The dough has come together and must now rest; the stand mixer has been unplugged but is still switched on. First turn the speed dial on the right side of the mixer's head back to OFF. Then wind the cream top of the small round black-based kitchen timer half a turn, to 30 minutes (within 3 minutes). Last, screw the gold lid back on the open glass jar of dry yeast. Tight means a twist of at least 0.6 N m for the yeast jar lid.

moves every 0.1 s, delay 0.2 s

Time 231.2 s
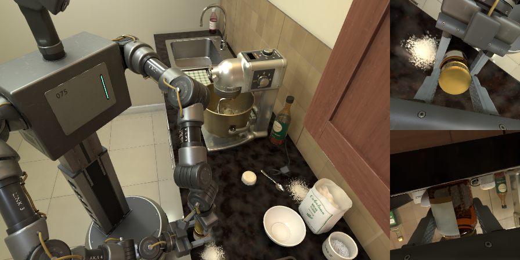C543 R509720351589523538461500592059e406662303 L505709349500600500462500592049e494604401

L501505500500559501500
L501505500500558501500
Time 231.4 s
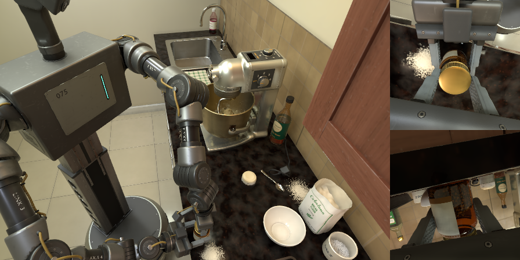C543 R509720351590523538461500592059e406662303 L505709349500600500498500600049e493602400

L501505500500558500500
L500505500500558500500
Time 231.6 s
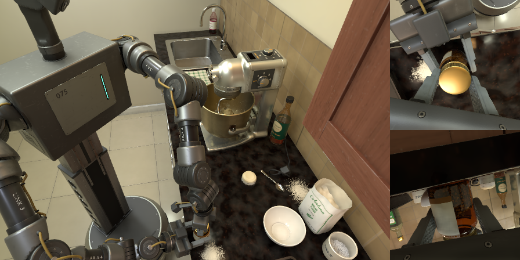C543 R509720351589523538461500592059e406662303 L505709349500600500535500594049e492601399

L500505500500559500500
L501505500500559501500
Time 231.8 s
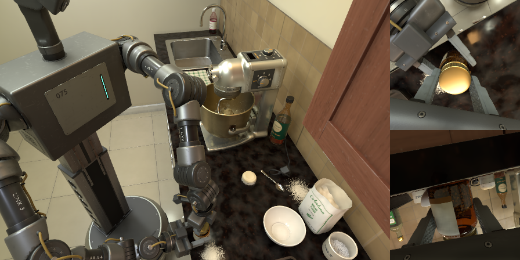C543 R509720351590522538461500592059e406662303 L505709349500600500566500575049e491600399

L501505500500559501500
L500504500500555500500
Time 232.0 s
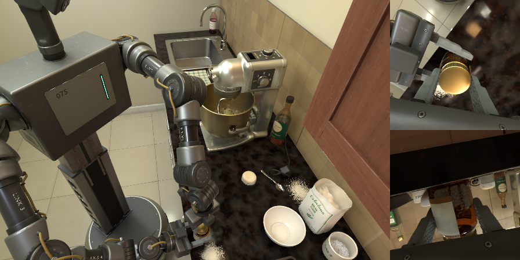C543 R509720351590522538461500592059e406662303 L505709349500600500589500545049e491600399

L500504500500550500500
L500504500500542500500
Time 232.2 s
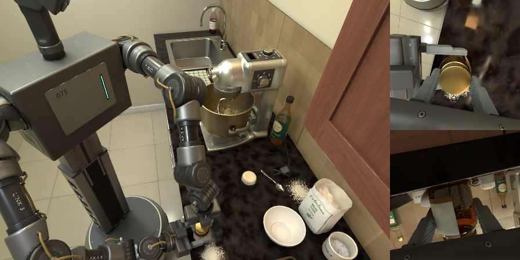C543 R509720351590522538461500592059e406662303 L505709349500600500599500511049e492600399

L500505500500534500500
L500505500500526500500
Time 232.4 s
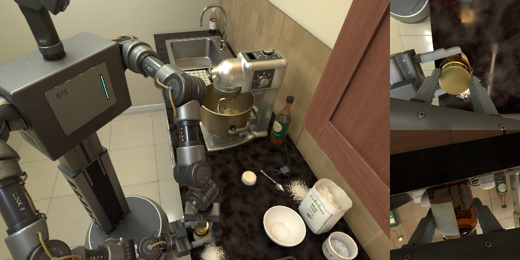C543 R509720351590522538461500592059e405663303 L505709349500600500599500483049e492600399

R500501501 L500505500501521500500
L500505500501515500500
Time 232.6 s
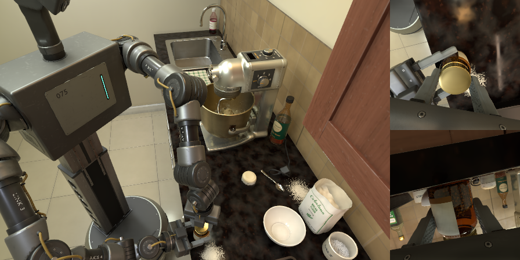C543 R509720351590522537462500593059e405663303 L505710349500600500594500465049e492600399

L500505500500510500500
hold
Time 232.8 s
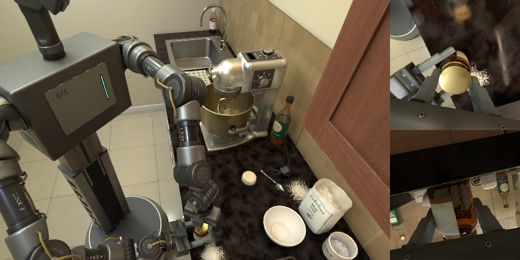C543 R509720351590522536463500593058e405663303 L505710349500600500591500459049e492601399

hold
hold
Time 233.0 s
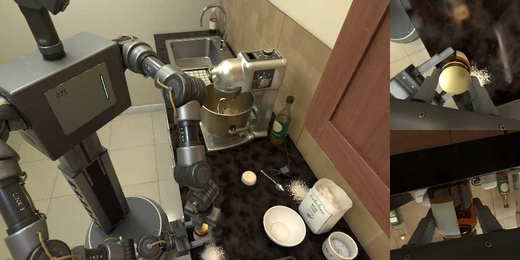C543 R509720351590522536463500593058e405663303 L505710349500600500591500458049e492601399

L500505500500502500500e501507501
R500501501500497500523 L500505500500501500523e503508502
hold
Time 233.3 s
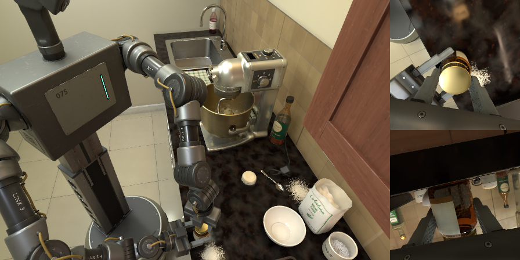C543 R509720351590522536463500593058e405663303 L505710349500600500591500458049e492601399

L500504500500501500500
R501500500
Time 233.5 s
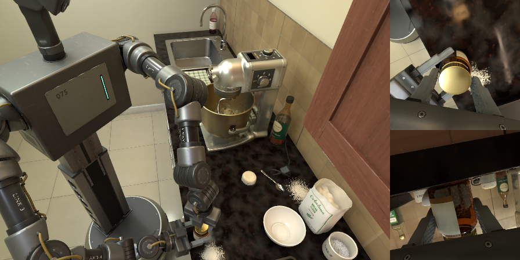C543 R509721351590522538461500592067e405663303 L505711349500600500591500458069e492603400

hold
hold
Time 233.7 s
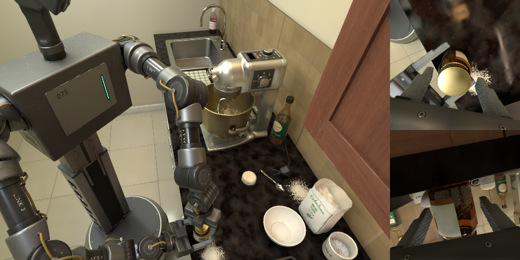C543 R509721351590522539460500592081e405663303 L505711349500600500591500458072e492603400

R498499499500499500508 L500497500500500500508
R490497496 L501488500
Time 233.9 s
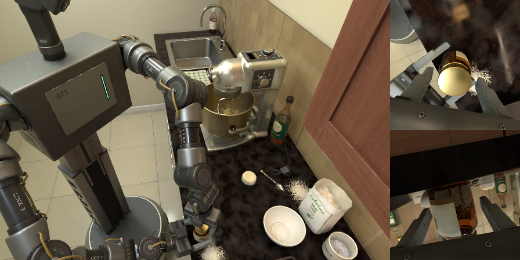C543 R509721351589522539460500592081e406663303 L505711349500600500591500458072e492603400

R479494491 L501476500e506486506
R466489486 L500463500e510481510
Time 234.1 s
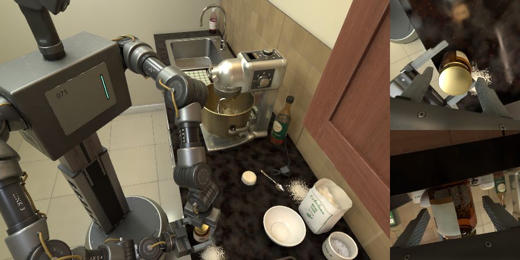C543 R508720351589522539460500591089e405662302 L505710349500600500591500458080e493602400

R458483482e470481469 L498456500e511480512
R456477481 L499457500e508480510
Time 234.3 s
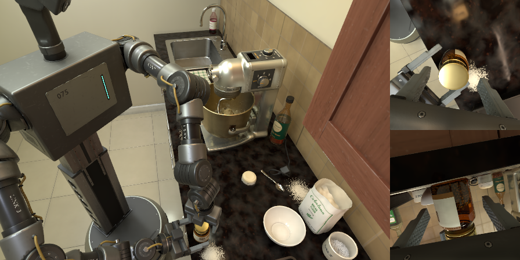C543 R500718347589523539460500592089e400660298 L505701349500600500591500458080e494598402

R458474482500500500500 L499465501e506485508
R466476486 L500479501
